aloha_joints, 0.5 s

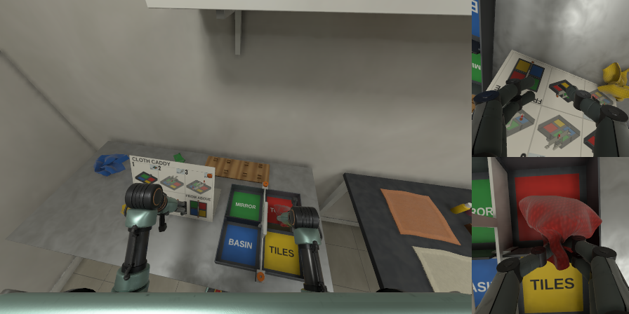R joints -19 -7 118 -9 -81 97, 384 -226 898, 30 -5 -95, -17 -99 0, 2, tips 0 -1 142, 12 18 146, -12 19 146. L joints -9 5 130 4 -109 -77, 383 249 997, 21 0 -98, -17 98 -3, 44, tips 0 31 145, 12 -30 147, -12 -30 146. Torso joints 861. Base. Head 0 49. Camera 129 0 1620, 66 0 -75, 0 -100 0
[-0.165, 0.079, 2.275, 0.075, -1.897, -1.342, 0.35, 0.000, 0.031, 0.145, 0.012, -0.030, 0.147, -0.012, -0.030, 0.146, -0.326, -0.120, 2.063, -0.152, -1.421, 1.686, 0.02, 0.000, -0.001, 0.142, 0.012, 0.018, 0.146, -0.012, 0.019, 0.146, 0.861, 0.000, 0.000, 0.000, 0.000, 0.849]

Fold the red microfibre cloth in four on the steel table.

[-0.164, 0.080, 2.274, 0.076, -1.897, -1.342, 0.35, 0.000, 0.031, 0.145, 0.012, -0.030, 0.146, -0.012, -0.030, 0.146, -0.198, -0.072, 1.888, -0.122, -1.405, 1.731, 0.00, 0.000, 0.011, 0.135, 0.012, 0.005, 0.141, -0.012, 0.005, 0.140, 0.861, 0.000, 0.000, 0.000, 0.000, 0.849]
